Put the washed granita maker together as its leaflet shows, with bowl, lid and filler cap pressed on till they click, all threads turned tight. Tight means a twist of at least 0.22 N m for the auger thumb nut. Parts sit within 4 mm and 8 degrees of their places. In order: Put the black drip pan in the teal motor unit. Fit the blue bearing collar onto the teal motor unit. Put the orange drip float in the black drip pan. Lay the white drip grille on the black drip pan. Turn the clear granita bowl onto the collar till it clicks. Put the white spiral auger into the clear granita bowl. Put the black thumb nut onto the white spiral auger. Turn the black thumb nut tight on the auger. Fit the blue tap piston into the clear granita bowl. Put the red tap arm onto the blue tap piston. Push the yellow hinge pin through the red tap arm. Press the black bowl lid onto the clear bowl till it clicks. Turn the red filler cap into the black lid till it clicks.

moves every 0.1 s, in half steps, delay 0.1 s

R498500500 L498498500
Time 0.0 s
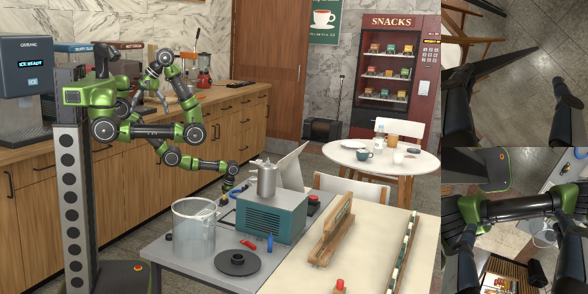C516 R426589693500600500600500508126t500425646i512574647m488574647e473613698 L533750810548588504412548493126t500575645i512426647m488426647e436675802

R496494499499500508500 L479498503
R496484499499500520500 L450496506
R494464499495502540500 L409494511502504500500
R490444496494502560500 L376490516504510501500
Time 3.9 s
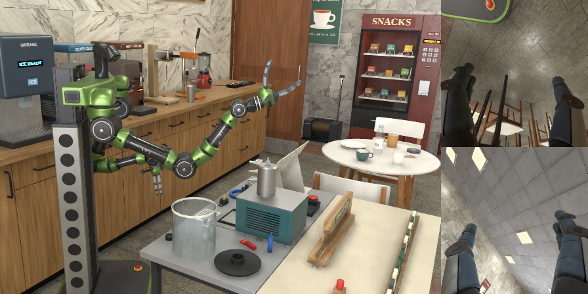C516 R566546687553415499415447501126t500425646i512574647m488574647e464648688 L417728817518598502489500599126t500575645i512426647m488426647e324689797

R498498500
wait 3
R496494499 L498496500
R496488499e500490500 L498490500e502492500
R496480499e500482500 L498482500e502484500
R496472499e500472500 L498474502e502472498
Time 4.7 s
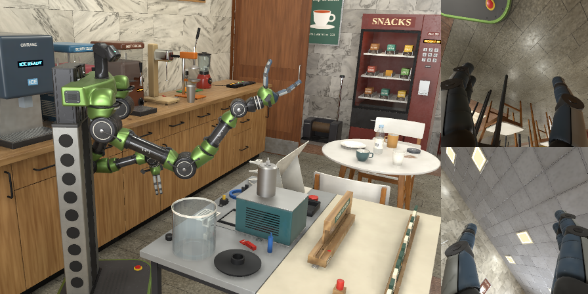C516 R566545687553415499415447501126t500425646i512574647m488574647e464648688 L417728817518598502489500599126t500575645i512426647m488426647e324689797

R498464502e500466500 L498466502e502466498
R498456502e500458500 L498458500e502458498
R498448502e500450500 L498448500e504454501
R496440499e502444500 L498442500e504450501
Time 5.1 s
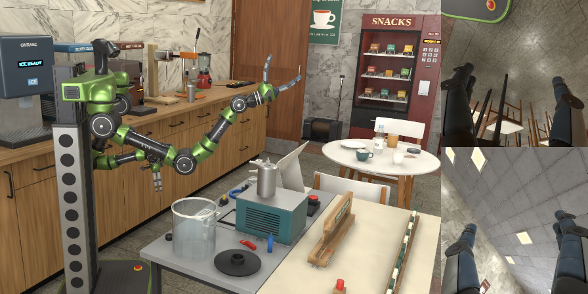C516 R566541687553415499415447501126t500425646i512574647m488574647e464643688 L417724817518598502489500599126t500575645i512426647m488426647e324684796

R496436499e502440500 L500436500e506450501
R496436499e502440500 L500436500e506448501
R498442500e502442500 L500442500e504446501
R498442500e500444500 L498444500e502446500
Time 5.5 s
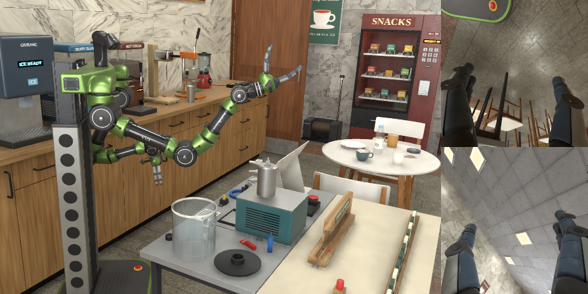C516 R565530687553415499415447501126t500425646i512574647m488574647e465633688 L417712817518598502489500599126t500575645i512426647m488426647e325675796

R498444500e500444500 L498446500e502446500
R496444499e500444500 L498444500e502446500
R496444499e500444500 L498444500e502446500
R496442501e500444500 L498444500e502446500
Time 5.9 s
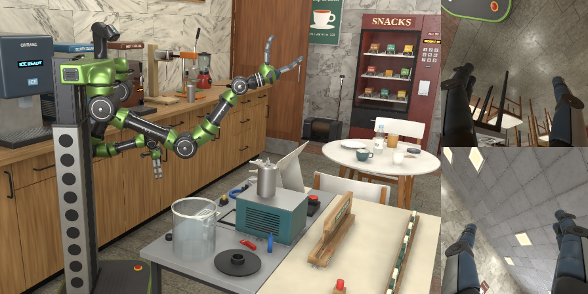C516 R566521687553415499415447501126t500425646i512574647m488574647e465624688 L417704817518598502489500599126t500575645i512426647m488426647e325666797

R498444502e500446500 L498446500e502446500
R498442502e500444500 L498444500e502448498
R498446500e500446500 L498446502e502448498
R496446499e500446500 L498446502e502448498
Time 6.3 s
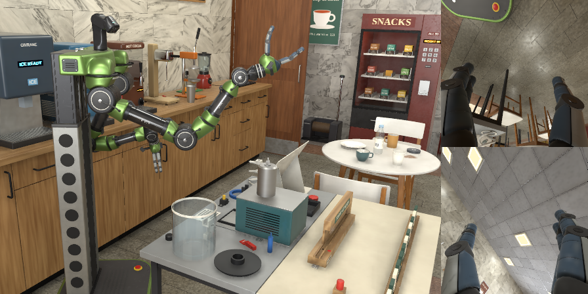C516 R566511687553415499415447501126t500425646i512574647m488574647e465615688 L417694817518598502489500599126t500575645i512426647m488426647e324657797

R496448499e500448500 L498448500e502448500
R496446499e500448500 L498448500e502448500
R496444499e502444500 L498446500e504450501
R498446500e500448500 L498448500e504450501
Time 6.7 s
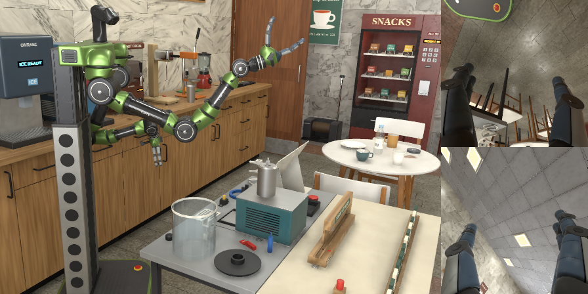C516 R566503687553415499415447501126t500425646i512574647m488574647e465606688 L417685817518598502489500599126t500575645i512426647m488426647e324648796

R498448502e500448500 L498448500e504450501
R498448502e500448500 L498450500e502450500
R496446501e500448500 L498448500e502450500
R496446499e500448500 L498448500e504450501
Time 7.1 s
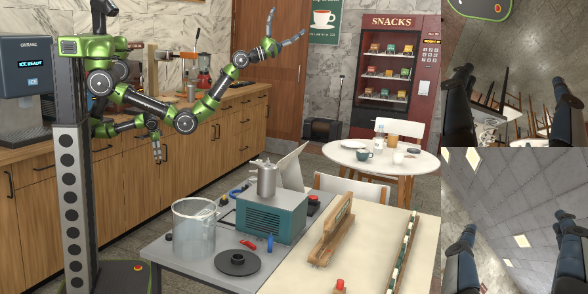C516 R566494687553415499415447501126t500425646i512574647m488574647e465597688 L417677817518598502489500599126t500575645i512426647m488426647e324640796

R496446499e500448500 L498448500e504450501
R496448499e500448500 L498448500e504450499
R496448499e500448500 L498448500e504450499
R496448499e500448500 L498450502e502450498
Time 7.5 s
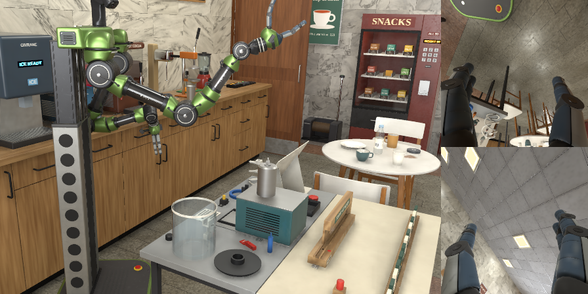C516 R566485687553415499415447501126t500425646i512574647m488574647e465589688 L417668817518598502489500599126t500575645i512426647m488426647e324631797

R496446499e500446500 L498446502e504450499
R496446499e500448500 L498448500e504450501
R496444501e500446500 L498446500e504450501
R498448502e500448500 L498450500e504450501
